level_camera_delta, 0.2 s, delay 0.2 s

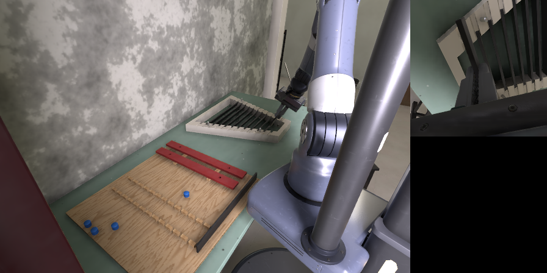R 320 492 964, -29 92 27, -75 -40 53, 5. Base. Camera 615, -1 53 85, 100 3 0

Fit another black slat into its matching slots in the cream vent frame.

R533537535503500503495
